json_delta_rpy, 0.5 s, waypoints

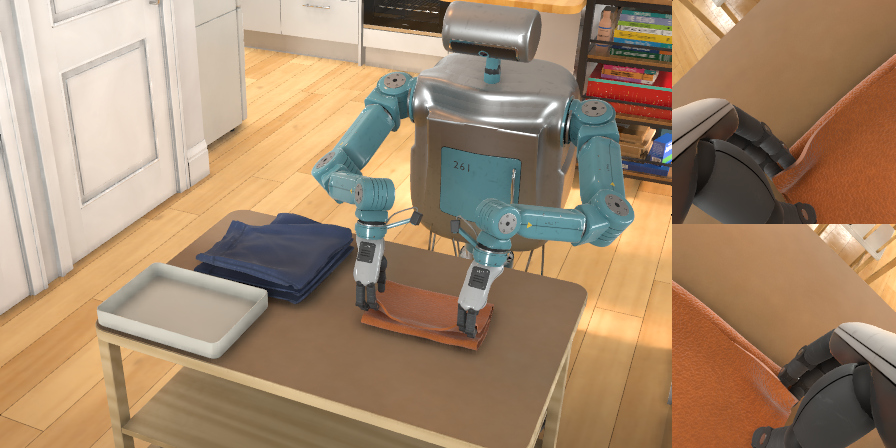R 621 -77 847, -34 5 -94, 94 -1 -34, 32, tips 15 24 124, 21 70 125, 4 70 125. L 621 127 847, -34 -5 -94, -94 0 34, 32, tips 15 -23 125, 21 -70 125, 4 -71 126. Base. Camera 2034 478 1829, -80 -37 -47, -42 91 0

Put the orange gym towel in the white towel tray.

{"right": {"position": {"x": 53.9, "y": -0.4, "z": 17.6}, "rotation": {"roll": 0.4, "pitch": -9.8, "yaw": -0.1}, "thumb": {"thumb_x": 0.1, "thumb_y": -0.3, "thumb_z": 0.0}, "index": {"index_x": 0.0, "index_y": -0.4, "index_z": 0.3}, "middle": {"middle_x": 0.0, "middle_y": 0.1, "middle_z": 0.0}}, "left": {"position": {"x": 54.7, "y": 0.0, "z": 17.4}, "rotation": {"roll": 0.1, "pitch": -9.8, "yaw": -0.1}, "grip": 0.34, "thumb": {"thumb_x": -0.1, "thumb_y": 0.5, "thumb_z": 0.2}, "index": {"index_x": 0.0, "index_y": -0.2, "index_z": 0.0}, "middle": {"middle_x": 0.0, "middle_y": -0.2, "middle_z": 0.0}}, "base": {"forward": -0.1, "left": 0.0, "turn_left": 0.0}}
